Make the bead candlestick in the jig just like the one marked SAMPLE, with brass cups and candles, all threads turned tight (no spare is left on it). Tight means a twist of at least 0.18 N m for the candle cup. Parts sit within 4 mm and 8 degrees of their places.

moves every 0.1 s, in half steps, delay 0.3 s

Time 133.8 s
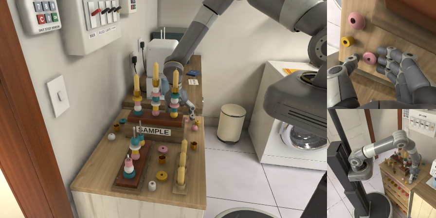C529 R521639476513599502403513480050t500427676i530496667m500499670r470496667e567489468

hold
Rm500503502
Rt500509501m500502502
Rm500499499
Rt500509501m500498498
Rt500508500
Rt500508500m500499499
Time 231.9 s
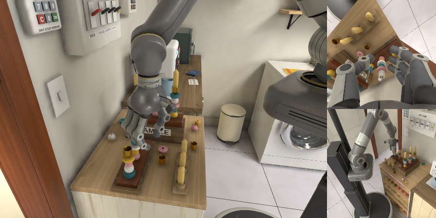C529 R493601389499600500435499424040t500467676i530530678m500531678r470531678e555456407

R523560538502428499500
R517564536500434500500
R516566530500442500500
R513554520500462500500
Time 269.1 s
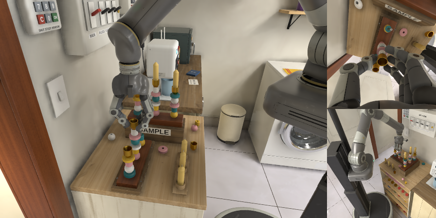C529 R476595400500600500599500513030t500475675i530519676m500528679r470519676e549465373

Ri500503501
R500500500500492500500r500502501
R500500500500464500500
R500498500500436500500i500501500
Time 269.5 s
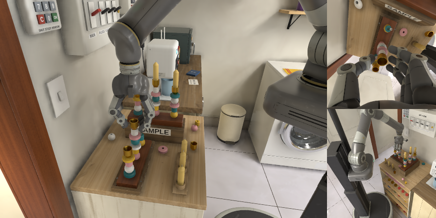C529 R476595400500600500599500513037t500470675i530527678m500529678r470527678e549465373

R501498502500414500500
R502498499498402501500
R502498499498396501500
R502498499500396500500
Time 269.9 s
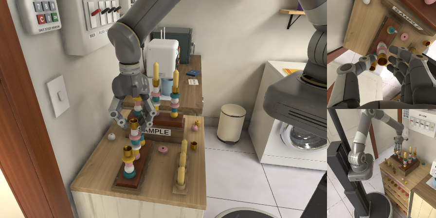C529 R476595400500600500588499547037t500469675i530528678m500529678r470528678e550463378

R502498499500396500500
R502500499500396500500
R503500501500396500500
R503498501497396499500
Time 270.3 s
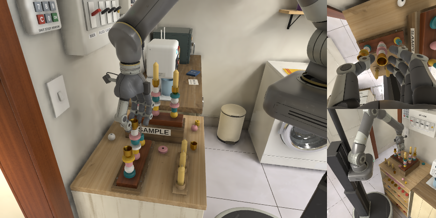C529 R477594400500600500527500596037t500469675i530529678m500529678r470528678e550460387

R501498502497396499500
R502498504500396500500
R503500501500396500500
R503500501500396500500
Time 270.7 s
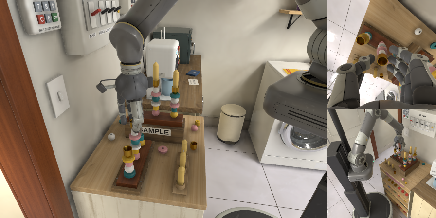C529 R477594400500600500440500580037t500469675i530529678m500529678r470528678e551459396

R501500502500396500500
R499500503499396498500
R499500503499396498500
R499500503500398500500
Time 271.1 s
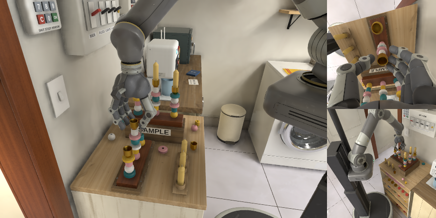C529 R477594400500600500401500511037t500469675i530529678m500529678r470528678e551459404

R501500502500396500500
R500500500500396500500
R498500501500396500500
R498500501499396498500
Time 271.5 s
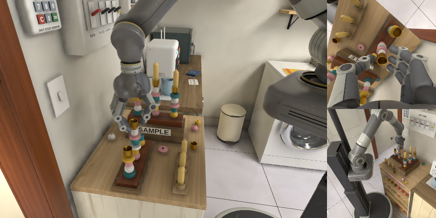C529 R477594401500600500418500443037t500469675i530529678m500529678r470528678e551461412

R498500501499396498500
R498500501500400500500
R500500500500414500500
R500500500498436501500
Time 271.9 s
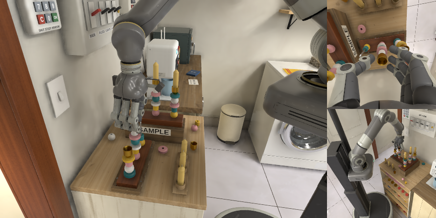C529 R477594401500600500495500400037t500469675i530529678m500529678r470528678e551463420

R500500500498468501500
R500500500500492500500
hold
hold
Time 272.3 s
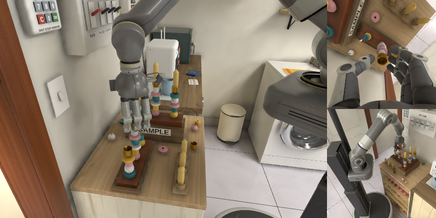C529 R477594401500600500542500409037t500469675i530529678m500529678r470528678e552465425

Rt500505500i500494500m500495500r500494500
Rt500511500i500488500m500489500r500488500
Ri500488500m500489500
Rt500506501i500495500m500501500r500494500
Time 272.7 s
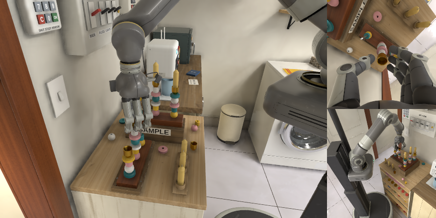C529 R477594401500600500543500410036t500470675i530528678m500529678r470527678e552465424

Rt500501499m500498499r500499499
Rt500510496i500496498m500492497r500496498
Rt500519491i500491496m500485496r500490496
Rt500524489i500488495m500483495r500488495
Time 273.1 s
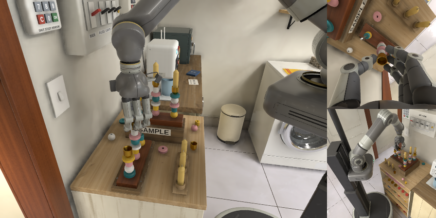C529 R477594401500600500543500410026t500476676i530518678m500526679r470517678e552465424

hold
Ri500494498m500480494r500494498
Rm500478493
R500498500t500520491m500477493
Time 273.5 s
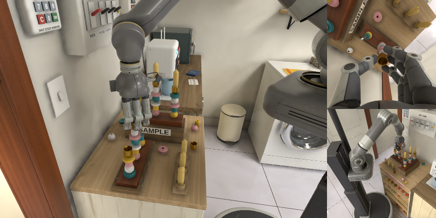C529 R477594401500600500543500409023t500480674i530509674m500526679r470508674e552465425

hold
R499500503
R499500503502508499500
R501498502502536499500
R504498503501566502500
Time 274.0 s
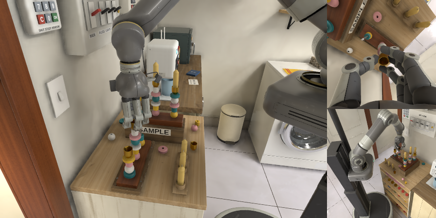C529 R477594401500600499543499410022t500482674i530505673m500527679r470504673e551465425

R504498500501588502500
R504498500503600501500t500518492m500476492
R504500500502604499500
R504500498502606499500
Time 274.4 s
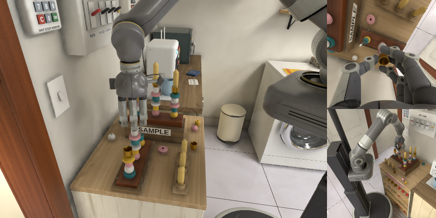C529 R477594401500600499498499400022t500482674i530505673m500528679r470504673e552463421

R504498498502606499500
R504498498502608499500t500517493i500500501r500500501
R503500496502610499500
R501500497502610499500
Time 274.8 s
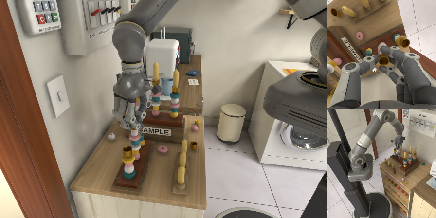C529 R478594401500600499425500433022t500482674i530505673m500528679r470504673e552461414

R501500497502610499500m500476493
R499500498502610499500t500515494m500477493r500501500
R499500498502610499500t500514495i500501501m500478494
R499500498500610500500t500513495i500502501r500502501
